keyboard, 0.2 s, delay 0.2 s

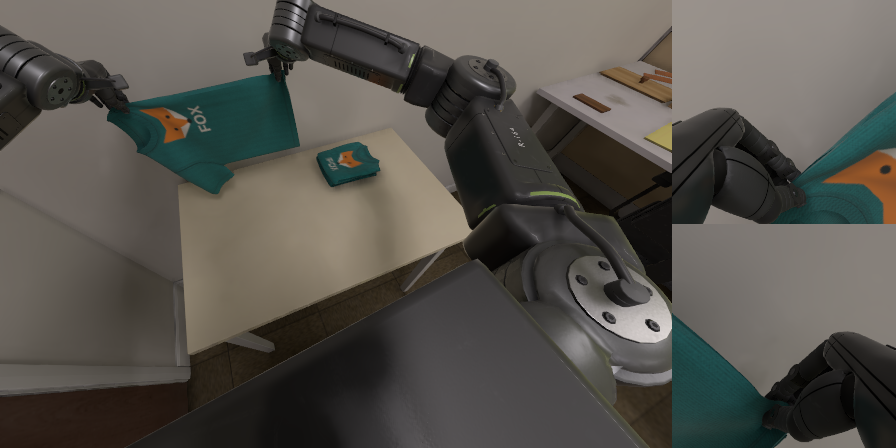R -140 263 593, -15 93 34, -38 -37 85, 0, tips 13 32 105, 19 43 106, 4 43 107, -10 38 102, -23 40 92. L -439 262 461, -15 93 34, 37 37 -85, 1, tips 13 -30 105, 18 -44 106, 4 -44 106, -11 -39 102, -23 -40 92. Base. Camera 598, 0 84 54, 100 0 0

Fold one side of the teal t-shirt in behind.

R> d4 f15 s9 L> d5 f14 s8 x1
